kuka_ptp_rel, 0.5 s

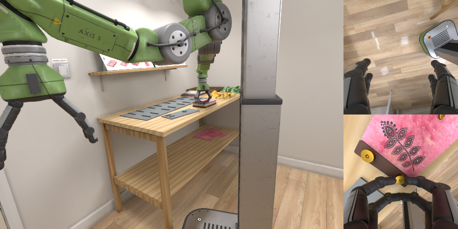R joints 77 -6 69 18 33 -106 120, 176 -605 38, -3 10 -99, -95 -30 0, 14, tips 19 -15 131, 18 15 130, -18 6 129, -18 -5 129. L joints 56 -30 88 52 124 142 124, 291 510 194, 0 0 -100, -56 -83 0, 126, tips 18 74 147, 18 -74 147, -18 -74 147, -18 74 147. Torso joints 794. Base. Camera -43 743 324, 32 -91 -25, -95 -31 -7

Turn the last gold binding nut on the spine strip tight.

R: PTP_REL {A1 0.10, A2 -0.17, A3 1.37, A4 -1.76, A5 0.62, A6 0.89, A7 10.25}
R: GRIP(0.0)
L: PTP_REL {A1 0.04, A2 0.11, A3 -0.06, A4 -0.08, A5 0.03, A6 -0.03, A7 -0.01}
